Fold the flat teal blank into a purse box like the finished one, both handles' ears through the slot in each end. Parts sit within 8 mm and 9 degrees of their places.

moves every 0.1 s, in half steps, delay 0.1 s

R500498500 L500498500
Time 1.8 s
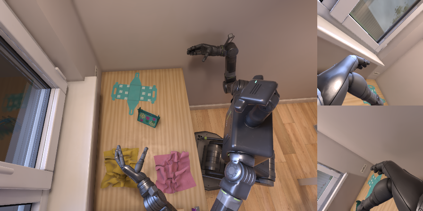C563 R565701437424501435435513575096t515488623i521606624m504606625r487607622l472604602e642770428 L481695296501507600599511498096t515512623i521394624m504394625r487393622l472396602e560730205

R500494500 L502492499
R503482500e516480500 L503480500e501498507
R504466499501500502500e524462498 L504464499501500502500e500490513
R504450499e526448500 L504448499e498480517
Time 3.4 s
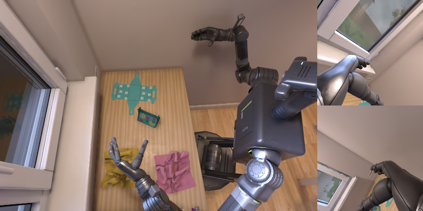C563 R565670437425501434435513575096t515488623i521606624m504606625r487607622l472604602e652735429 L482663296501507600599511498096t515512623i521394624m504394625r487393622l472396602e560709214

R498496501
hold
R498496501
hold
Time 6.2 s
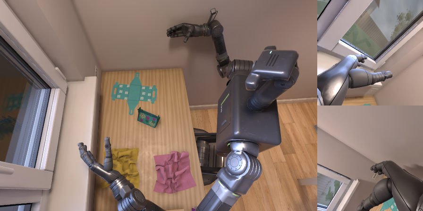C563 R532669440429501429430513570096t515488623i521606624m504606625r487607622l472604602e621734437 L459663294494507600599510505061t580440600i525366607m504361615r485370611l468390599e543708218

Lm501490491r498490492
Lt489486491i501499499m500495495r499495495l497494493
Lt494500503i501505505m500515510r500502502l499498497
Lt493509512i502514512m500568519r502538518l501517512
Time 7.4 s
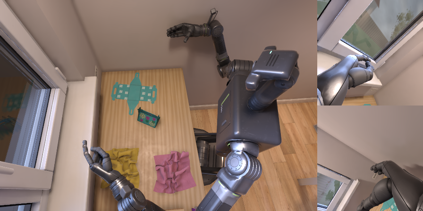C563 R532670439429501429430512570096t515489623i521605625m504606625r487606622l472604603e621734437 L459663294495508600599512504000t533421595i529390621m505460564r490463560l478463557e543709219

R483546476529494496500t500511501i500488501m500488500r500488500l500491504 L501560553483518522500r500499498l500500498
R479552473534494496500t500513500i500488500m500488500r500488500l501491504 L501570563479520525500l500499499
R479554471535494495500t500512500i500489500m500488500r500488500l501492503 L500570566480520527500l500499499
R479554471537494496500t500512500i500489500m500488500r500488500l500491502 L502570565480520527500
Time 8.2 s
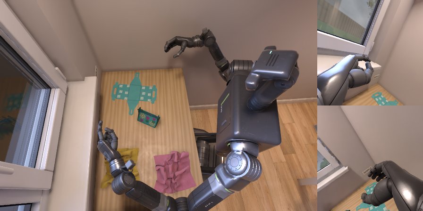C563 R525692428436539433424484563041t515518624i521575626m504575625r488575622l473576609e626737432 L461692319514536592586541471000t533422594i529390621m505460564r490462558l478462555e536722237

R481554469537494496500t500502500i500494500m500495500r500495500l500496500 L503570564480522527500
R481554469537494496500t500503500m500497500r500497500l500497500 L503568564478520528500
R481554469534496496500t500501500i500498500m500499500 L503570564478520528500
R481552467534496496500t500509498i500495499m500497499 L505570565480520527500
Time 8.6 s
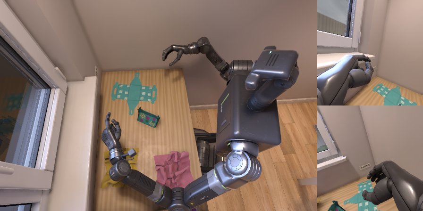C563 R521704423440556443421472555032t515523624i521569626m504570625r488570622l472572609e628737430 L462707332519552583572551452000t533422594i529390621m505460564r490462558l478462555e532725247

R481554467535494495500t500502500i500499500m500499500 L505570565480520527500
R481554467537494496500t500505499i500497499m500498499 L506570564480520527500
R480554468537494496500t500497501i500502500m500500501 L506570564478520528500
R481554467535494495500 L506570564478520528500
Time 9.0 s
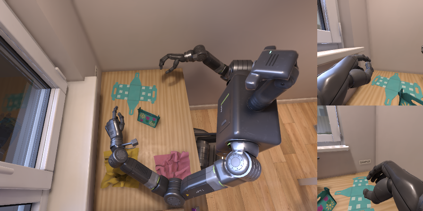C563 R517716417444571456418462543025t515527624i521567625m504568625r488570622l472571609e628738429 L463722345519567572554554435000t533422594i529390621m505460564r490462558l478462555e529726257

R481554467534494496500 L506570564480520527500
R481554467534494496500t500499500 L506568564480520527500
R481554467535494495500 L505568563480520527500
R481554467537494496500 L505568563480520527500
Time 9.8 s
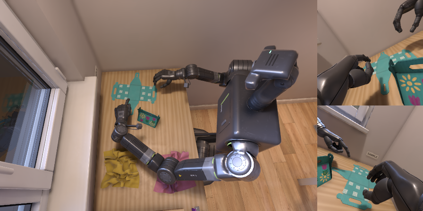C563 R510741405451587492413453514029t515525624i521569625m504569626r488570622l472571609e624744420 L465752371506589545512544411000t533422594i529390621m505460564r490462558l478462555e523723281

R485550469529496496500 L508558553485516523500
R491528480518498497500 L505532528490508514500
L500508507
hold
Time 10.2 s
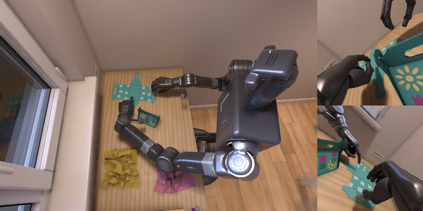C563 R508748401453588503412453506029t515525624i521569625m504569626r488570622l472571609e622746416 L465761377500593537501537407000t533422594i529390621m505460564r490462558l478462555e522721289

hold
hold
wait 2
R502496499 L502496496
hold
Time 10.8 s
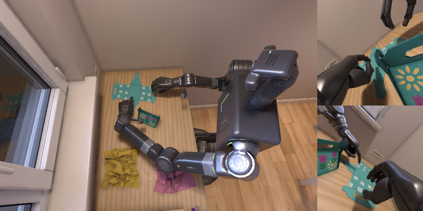C563 R508748401453588503412453506029t515525624i521569625m504569626r488570622l472571609e622746416 L465760378500593537501537407000t533422594i529390621m505460564r490462558l478462555e522721289

hold
hold
R500524497502500513500 L501518512486502500500
R502548496503500525500 L502536523471504501500
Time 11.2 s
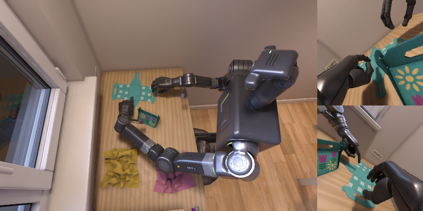C563 R508747401453588503412453506029t515525624i521569625m504569626r488570622l472571609e624746415 L465760377500593537501537407000t533422594i529390621m505460564r490462558l478462555e522720290

R505564494502502530500 L503540525473504500500e483458549
R504560495501502529500 L502536513483502500500e488468531
R501546494501500519500 L499538496e495484513
R497524495 L498536487498500501500e501496504
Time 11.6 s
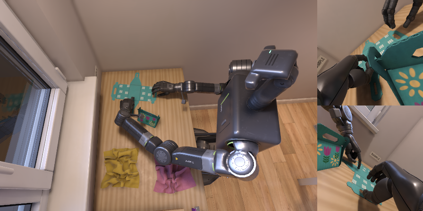C563 R508760401437577504423437506029t515525624i521569625m504569626r488570622l472571609e634746404 L466769381501598521499521402000t533422594i529390621m505460564r490462558l478462555e519713298

R496508498 L498530484e502502499
Li499505503
Li498509505
Li498511506
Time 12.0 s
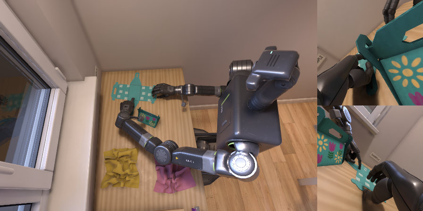C563 R508761400435576505424435505028t515525624i521569625m504569626r488570622l472571609e634746403 L465771379500597524499524403000t533422594i530381617m505460564r490462558l478462555e519714297

Li497513506
Li497512505
Li497514505
R494502502 Li497515505
Li498514505
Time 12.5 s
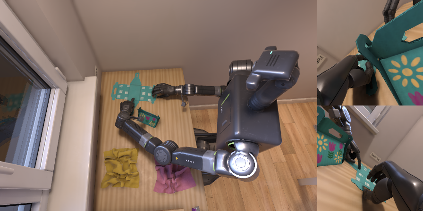C563 R508761400435576505424435505028t515525624i521569625m504569626r488570622l472571609e634747403 L466771380500597525498525403000t533422594i530383618m505460564r490462558l478462555e519714297

Rt500498500
Rt499498501 Li498513505
Li498514506
Rt499497501 Li498515506
R488502501500502500500 L501518494i498517506
R475502503 L504518495i498518506
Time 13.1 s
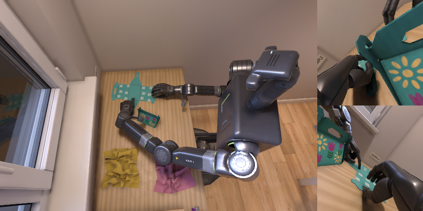C563 R507761401435576505424435506028t515526624i521569625m504569626r488570622l472571609e633747403 L466771380500597525499525403000t533422594i529384619m505460564r490462558l478462555e519714297

R471502504 L504520495i498519507
R481502501t500497500 L504520495i498520506e497496500
R487498502 Li499521506e496492501
R488486501t501502500
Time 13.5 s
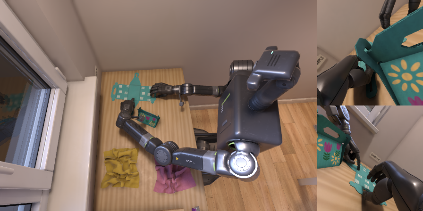C563 R504760401436577505424436506033t514521625i521569625m504569626r488570622l472571609e630748404 L466770380500597525499525403000t533422594i526388620m505460564r490462558l478462555e519713296

R488470501 L501524494i501521506
R487454499t501506499 Le497494502
R481442501t501509499 L503524493
R471436501t501510499 Li501521505
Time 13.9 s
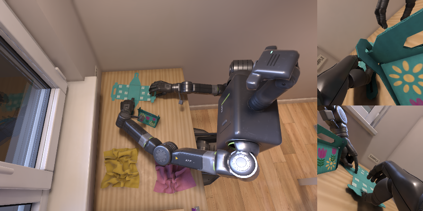C563 R502753401436577505424436506036t514518625i521569625m504569626r488570622l472571609e627748406 L466770381500597525499525403000t533422594i527389621m505460564r490462558l478462555e518712296

R458436503t502511499
R446436504t502511498 L501524494
R464440501t500502499
R502448499t499498500 L505526494i500520505e497492507
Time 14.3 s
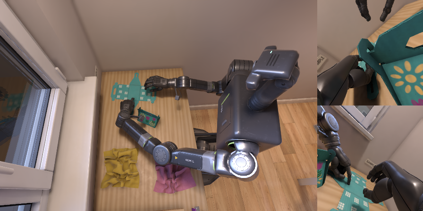C563 R494740402436576505424435506025t516529623i521569625m504569626r488570622l472571609e615749411 L465770381500597526500526403000t533422594i529390621m505460564r490462558l478462555e518712296

R534472496t499496501
R547506496
R547532496 L505526494
R548544495
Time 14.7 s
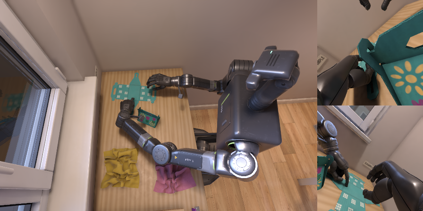C563 R502740401435576505424435506029t515525624i521569625m504569626r488570622l472571609e623748410 L466770381500597526500526403000t533422594i529390621m505460564r490462558l478462555e517711296

R548556495
R548578495
R539576497
R520544498
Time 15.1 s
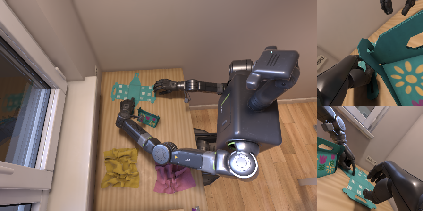C563 R512753400435576505424435506029t515525624i521569625m504569626r488570622l472571609e638745404 L466770381500597526500526403000t533422594i529391622m505460564r490462558l478462555e517711296

L504526495i499519505
R497500500
hold
R494502499 L505526494i499518504
R484510502 L505524494
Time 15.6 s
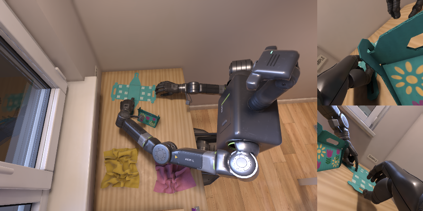C563 R513755400435576505424435506029t515525624i521569625m504569626r488570622l472571609e639744404 L466770381500597526500526403000t533422594i529391622m505460564r490462558l478462555e517711296

R472520505499498498500 L505522494
R467526506500496497500 Li500517504
R469526508 Li500516504
R478524503500498500500
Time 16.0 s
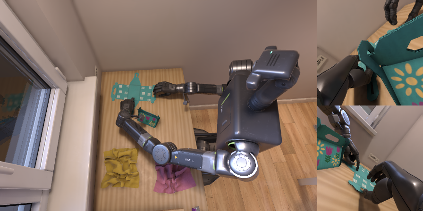C563 R508759401436577504423436505029t515525624i521569625m504569626r488570622l472571609e634746406 L466770381500597525500525403000t533422594i528392622m505460564r490462558l478462555e517711296

R484518502 Li500515504
R478510501
R471504501 Li501515504
R476504500 Li501515504
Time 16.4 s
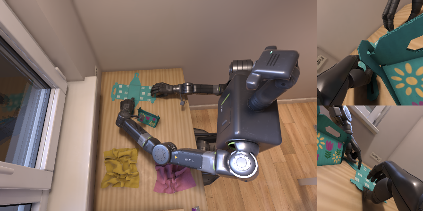C563 R505761402436576503424436505031t515523624i521569625m504569626r488570622l472571609e630747406 L466770381500597525500525403000t533422594i528391622m505460564r490462558l478462555e517711296

R481506501
R484496502t501505499 Li502515504
R484482502t501507499 Li503514504
R484464502t501509499
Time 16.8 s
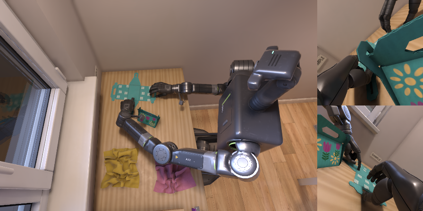C563 R503760402437578503423437505036t514517625i521569625m504569626r488570622l472571609e628747408 L466770381500597525500525403000t533422594i528391622m505460564r490462558l478462555e517711296

R481448501t502513499
R474440501t502515499
R466436500t502512499
R457436501
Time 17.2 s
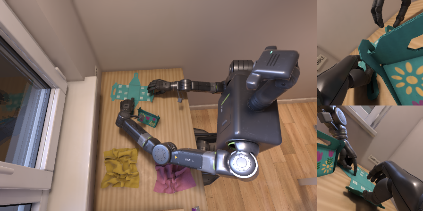C563 R499750402436577504423436504027t515527624i521569625m504569626r488570622l472571609e622748411 L466770381500597525500525403000t533422594i529391622m505460564r490462558l478462555e517711296

R454438501
R483444500t501501499
R519458499t500499499
R543490499t500496500 Li501514503
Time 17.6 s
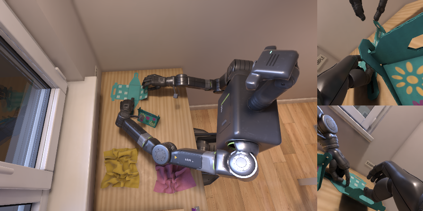C563 R494738402436577504423436504022t516531623i521569625m504569626r488570622l472571609e614748414 L465770381500597525500525403000t533422594i530391622m505460564r490462558l478462555e517711296

R549522497t499494501
R549538497
R548544495
R549566497 Li500515504
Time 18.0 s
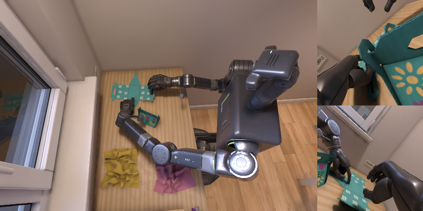C563 R504742402436577504424436504028t515526624i521569625m504569626r488570622l472571609e627746412 L465770381500597525500525403000t533422594i529391621m505460564r490462558l478462555e517711296

R548584495t500499500
R532564497
hold
R498502501
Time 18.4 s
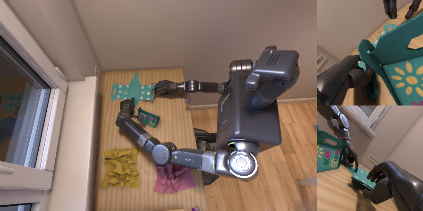C563 R512755401436576504424435504029t515525624i521569625m504569626r488570622l472571609e638744407 L466770381500597525500525403000t533422594i528391621m505460564r490462558l478462555e517711296

Li501515505
hold
R488510496500502500500 L505522494
R470530492502506499500 L503522493
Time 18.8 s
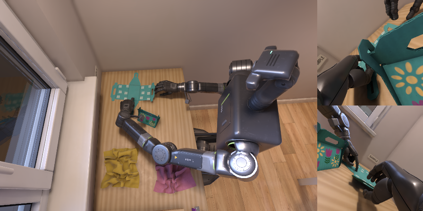C563 R512755401436577504424436504029t515525624i521569625m504569626r488570622l472571609e637744406 L466770381500597525500525403000t533422594i529391622m505460564r490462558l478462555e517711296

R454536491500508497500 L501522494i501514504
R446520497
R447482505499502496500
R452442512499500491500
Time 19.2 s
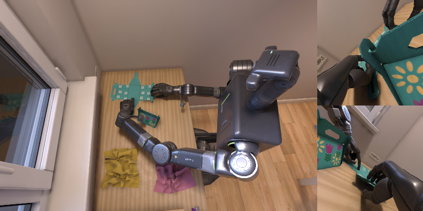C563 R503760400437577506423437507029t515525624i521569625m504569626r488570622l472571609e627749402 L465770381500597525500525403000t533422594i530390622m505460564r490462558l478462555e517710296

R452418515498500484500
R443420516499500481500
R429432518499500481500e377490555 Li499514504
R419446521499500481500
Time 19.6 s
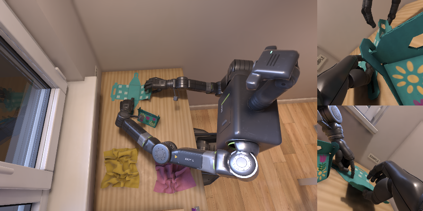C563 R493745403445583506417445508029t515524624i521569625m504569626r488570622l472571609e607749412 L465770381500597525500525403000t533422594i530390622m505460564r490462558l478462555e517710296

R411460519497500482500
R405476521497500482500
R402494521499500481500
R400512522499500481500t499501500 Li499514503
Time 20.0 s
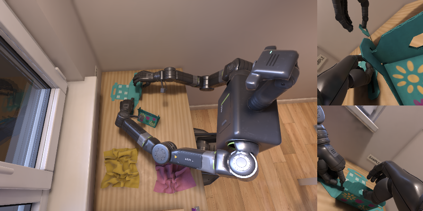C563 R475739407457590504410457509029t515524624i521569625m504569626r488570622l472571609e581743417 L465770381500597525499525403000t533422594i530390622m505460564r490462558l478462555e517710296

R414522517497500482500
R430520512498500484500 Li498513503
R449498507498500484500 Li498514504
R461464503500500483500
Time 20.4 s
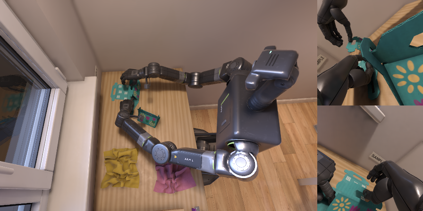C563 R459743410469595503405469509029t515525624i521569625m504569626r488570622l473571609e566735416 L465770381501597525499525403000t533422594i530390621m505460564r490462558l478462555e517711296

R455464502499498481500 Li498515504
R437504501497494475500
R426548499498490472500t501500500
R424566497499490474500e426426486
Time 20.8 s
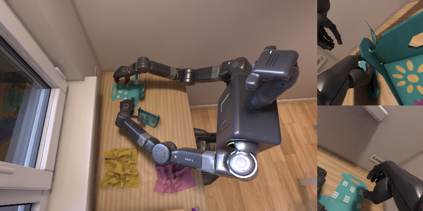C563 R449741411484599501401484507029t514525624i521569625m504569626r488570622l472571609e550723414 L465770381500597525499525403000t533422594i529390621m505460564r490462558l478462555e517711296

R438576500500494483500e442438484 Li498515505
R453584504501498492500 Li498516505
R472574502 Li497515505
R488540501
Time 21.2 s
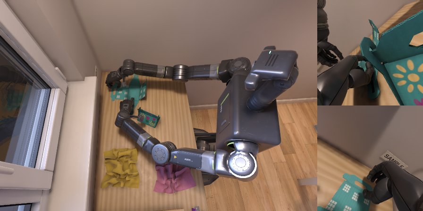C563 R437757411496600500400496503029t515525624i521569625m504569626r488570622l473571609e541713410 L465770381501597525499525403000t533422594i529391621m505460564r490462558l478462555e517711296

hold
hold
hold
hold
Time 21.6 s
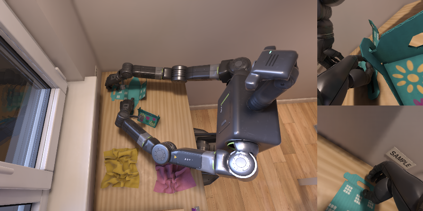C563 R436760411495600501400495503029t515525624i521569625m504569626r488570622l472571609e541713409 L465770381501597525499525403000t533422594i528390622m505460564r490462558l478462555e517711296

hold
R502498499 Li498514504
hold
hold
R502498499
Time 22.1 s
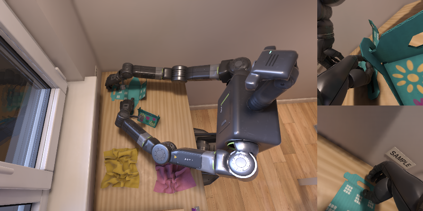C563 R437760411495600501400495503029t515525624i521569625m504569626r488570622l472571609e541713409 L465770381501597525499525403000t533422594i529390621m505460564r490462558l478462555e517711296

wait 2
Li499514504
Rt515505500i501511501m500505501r500501500
Rt539523493i502534498m499528504r499512502l499504500
Rt550543478i504558485m500559495r497540499l494520497
Rt536558462i504556477m500571479r496556490l491533491
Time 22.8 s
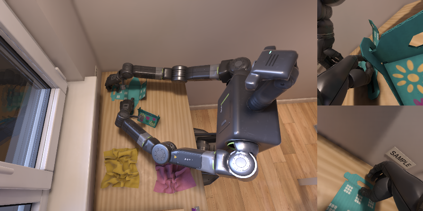C563 R437760411495600501400495503037t542536623i522591626m504586630r487577623l472574609e541713409 L465770381501597525499525403000t533422594i529390621m505460564r490462558l478462555e517711296

Rt503560455i503537477m501550478r496560474l490541481
Rt490539470i502518485
Rt489518486i501505496m500510491r499513490l497515488
Rt494505497i500492506m500503497r500500499l499507493
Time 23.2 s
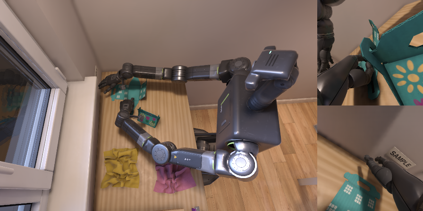C563 R437760411495600501400495503027t561601576i526640600m504645610r482643601l461617592e541714409 L465770381501597525499525403000t533422594i529390622m505460564r490462558l478462555e517711296

Rt500499500i498470514m500485507r501489508l500500499
Rt501497503i497451508m500459510r503467513l503484509 Li498514503
Rt506494503i497455498m500446503r504449507l505464510
Rt506495502i499470491m500457494r503452497l506458501
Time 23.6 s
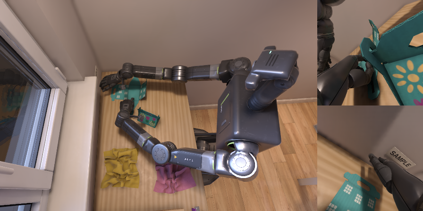C563 R437760411495600501400495503000t560599577i523593612m504607619r485608615l464602598e541713409 L465770381501597525499525403000t533422594i529390621m505460564r490462558l478462555e517711296

Rm500478493r501472493l504467493
Rt502498502i500496497m500492496l502483493 Li498514504
Rr500496497
R500502500 Li498514505
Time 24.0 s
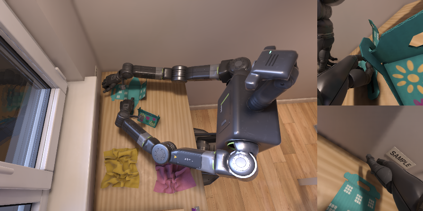C563 R437759411495600501400495503000t565596579i523580605m504585611r487581608l468570591e541713409 L465770381501597525499525403000t533422594i529390621m505460564r490462558l478462555e517711296

R500514497500496500500 L503520493e497492507
R500528493498494501500 L501520492i498515505e496490508
R501538492498494501500
R503538493500494500500
